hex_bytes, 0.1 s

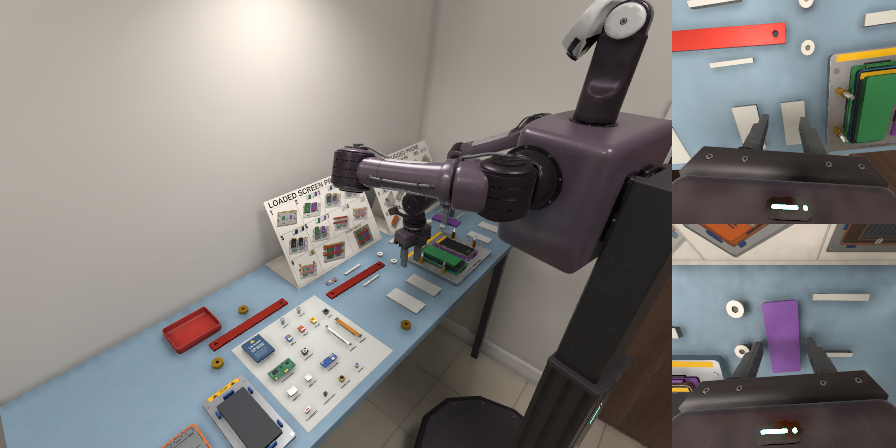R 466 751 1307, 0 100 0, 63 0 77, 61. L 229 684 918, 1 100 0, 83 0 55, 44. Base. Camera 774, -1 51 86, 100 1 0

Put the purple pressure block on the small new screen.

7FD80181B80080080070F8008008008008008009A9800800800
